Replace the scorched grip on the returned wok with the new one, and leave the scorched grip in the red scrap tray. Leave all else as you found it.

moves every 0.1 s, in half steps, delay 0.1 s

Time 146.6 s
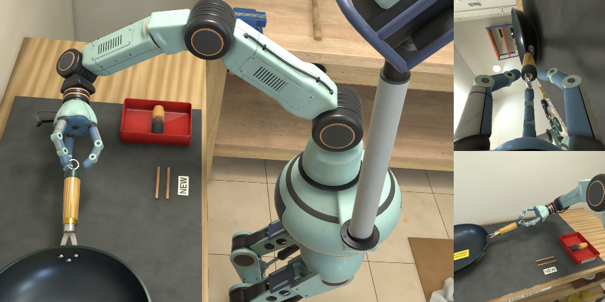C545 R448742463511527404550581529035t500474647i522513646m478513647e515681513

R500500500487472607500
R500500500487470607500
R500500500487470605500
R500500500487472605500
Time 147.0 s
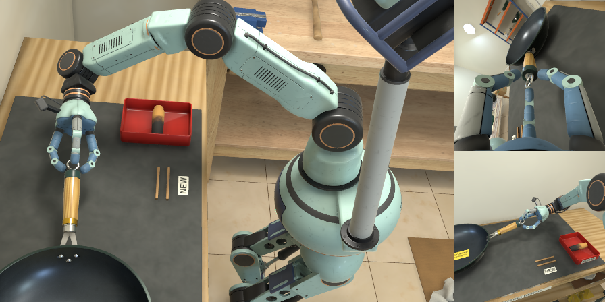C545 R448742463511527404470593523035t500474647i522513646m478513647e516680513

R500500500487472605500
R502500500487472603500
R500500500487470605500
R500500500487470607500
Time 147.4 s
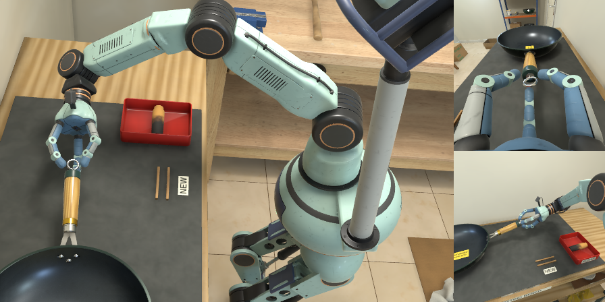C545 R448742463510526404411545503035t500474647i522513646m478513647e516680513

R500500500487470607500
R500500500487472607500
R500500500487472605500
R500500498487472605500
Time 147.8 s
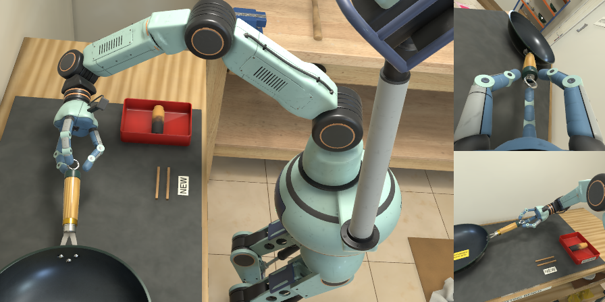C545 R448742463511526404408467481035t500474647i522513646m478513647e515681513

R500500496489472605500
R500498496489472605500t500505500i496498500m504498500
R502498496487470605500
R502498498487472603500t500505500i496498500m504498500
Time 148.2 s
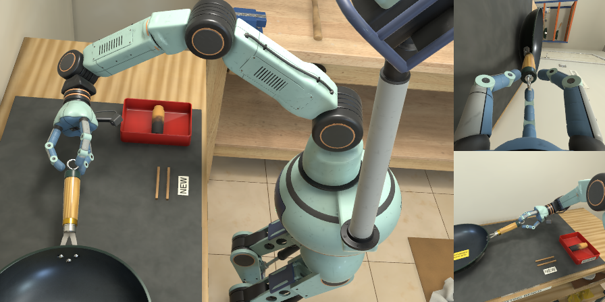C545 R448742462511526404464411472031t500477647i520512647m479512647e516680513

R500500498491478586500t500505500i496497500m505497500
R500500498493484562500t500505500i496497500
R500500498495490534500t500505500i496497500m504497500
Rt500505500i496498500m505497500
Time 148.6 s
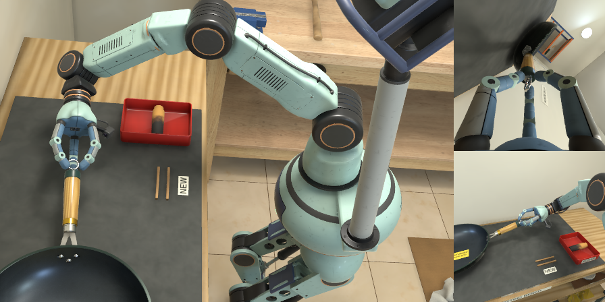C545 R448742462511526404521405477020t500483647i516509647m484509647e516680512

Rt500505500i495498500m505497500
Rt500505500i495498500m505497500
Rt500505500i495497500m505497500
Rt500505500i495497500m501500500
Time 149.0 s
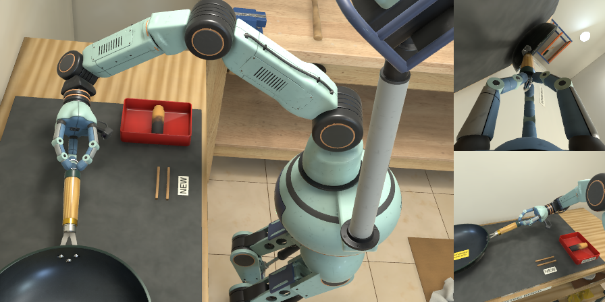C545 R448742462511526404523405477009t500488647i511507647m488507647e515681512

R500500498502502496500i499499500m500500499
R500500498504506474500t500508496i490494494m512493493
R498500498506514446500t500514491i480488485m522486485
R498500498509522418500t500520486i474485479m527482479
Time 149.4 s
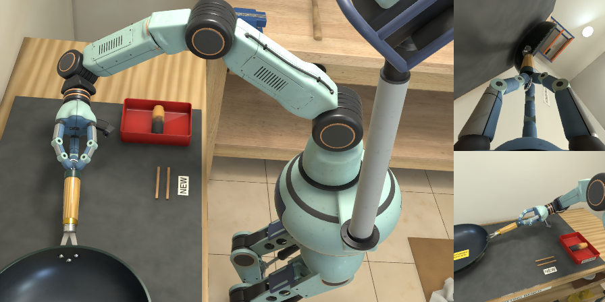C545 R448742462511526404509404475003t500491647i508506646m492507646e516680512

R498500498510526403500i478485481m523483481
R498502498513526397500
R496504498513526395500
R498504500513528395500
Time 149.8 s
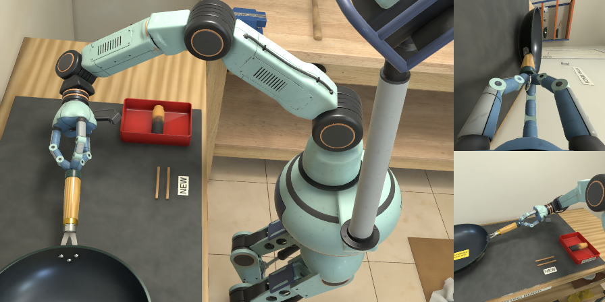C545 R448742462512526404439426472001t500491646i507504645m494507646e515681512

R498504500513530393500
R498504498513530393500
R498504500513528393500
R500506500513528393500
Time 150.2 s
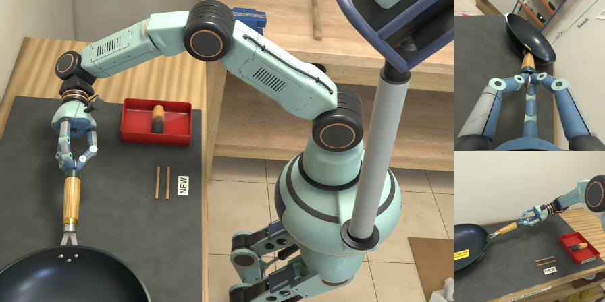C545 R447742462512525404401495487001t500491646i507504645m494507646e515682512

R500506500513528393500
R502504498513528395500
R502502498513528393500
R502502498513528395500
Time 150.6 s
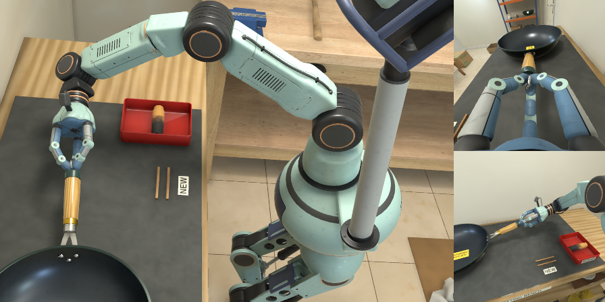C545 R447743462511525404427568509001t500491646i507504645m494507646e514682513

R504504498513528395500
R504502498513528393500
R504500498513526393500
R502500498513526393500
